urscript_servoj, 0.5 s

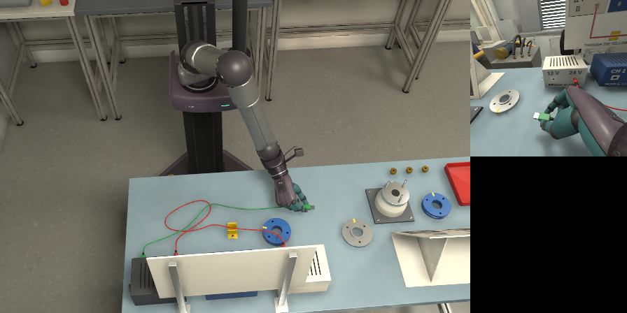R joints -21 56 16 111 14 -40 35, 509 336 63, 14 64 -76, 98 -22 0, 3, tips 16 33 125, 16 59 126, 7 43 64, -10 41 57, -21 40 52. Torso joints 779. Base. Camera 1313 33 1471, -59 5 -81, 7 100 1
servoj([-0.3716, 0.9755, 0.2784, 1.9347, 0.2509, -0.7040, 0.6093])
rq_move(247)
set_thumb([0.016, 0.033, 0.125])
set_index([0.016, 0.059, 0.126])
set_middle([0.007, 0.043, 0.064])
set_ring([-0.010, 0.041, 0.057])
set_little([-0.021, 0.040, 0.052])
set_torso([0.779])
set_base([0.000, 0.000, 0.0000])

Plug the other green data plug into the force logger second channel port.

servoj([-0.3365, 0.8786, 0.2843, 2.0052, 0.2477, -0.6726, 0.6157])
rq_move(255)
set_thumb([0.017, 0.046, 0.120])
set_index([0.018, 0.045, 0.122])
set_middle([0.007, 0.045, 0.063])
set_ring([-0.010, 0.044, 0.055])
set_little([-0.021, 0.041, 0.051])
set_base([0.000, 0.000, 0.0001])
